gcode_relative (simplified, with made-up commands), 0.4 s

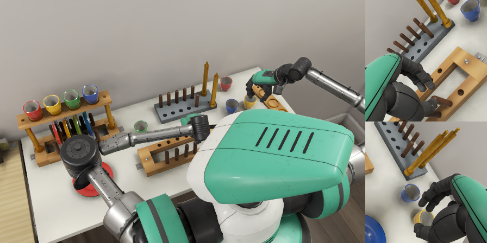R 460 -318 987, 1 0 -100, 86 50 0, 26, tips 15 26 124, 24 67 125, 6 67 125, -10 40 66, -22 39 59. L 391 -46 965, -1 0 -100, -96 27 1, 16, tips 15 -31 124, 23 -59 125, 6 -64 125, -10 -42 57, -22 -41 52. Base. Camera -208 277 1946, 55 -25 -80, -39 -92 2

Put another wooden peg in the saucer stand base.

T1 G91 G1 X0.0 Y0.0 Z0.0 A0.0 B0.0 C0.0 S25.6
T2 G91 G1 X69.8 Y-32.8 Z16.9 A-0.4 B-0.2 C-10.4 S24.9
T2 M100 (thumb) -0.1 1.0 0.0
T2 M100 (index) 0.0 -1.9 0.0
T2 M100 (ring) 0.1 0.4 3.8
T2 M100 (little) 0.8 2.1 5.7
